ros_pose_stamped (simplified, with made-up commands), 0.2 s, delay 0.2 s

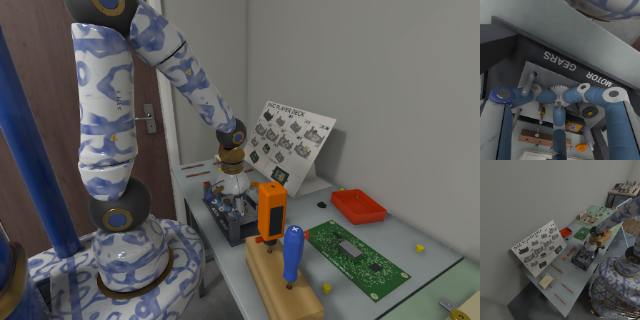R 339 9 24, 7 7 -100, 26 96 9, 16, tips 0 -15 131, 13 6 132, -16 8 132. Base. Camera 15 -443 437, 56 73 -40, 79 -61 0
pose: {position: {x: 0.3394, y: 0.0092, z: 0.0243}, orientation: {x: 0.131, y: 0.990, z: 0.040, w: 0.030}}
gripper: {position: 0.0156}
thumb: {thumb_x: 0.0000, thumb_y: -0.0154, thumb_z: 0.1311}
index: {index_x: 0.0129, index_y: 0.0062, index_z: 0.1321}
middle: {middle_x: -0.0159, middle_y: 0.0078, middle_z: 0.1322}
base: {forward: 0.0000, left: 0.0000, turn_left: 0.000}

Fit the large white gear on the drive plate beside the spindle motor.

pose: {position: {x: 0.3457, y: 0.0093, z: 0.0452}, orientation: {x: 0.144, y: 0.988, z: 0.040, w: 0.026}}
gripper: {position: 0.0174}
thumb: {thumb_x: 0.0000, thumb_y: -0.0170, thumb_z: 0.1322}
index: {index_x: 0.0142, index_y: 0.0069, index_z: 0.1322}
middle: {middle_x: -0.0162, middle_y: 0.0078, middle_z: 0.1323}
base: {forward: 0.0000, left: -0.0002, turn_left: 0.000}
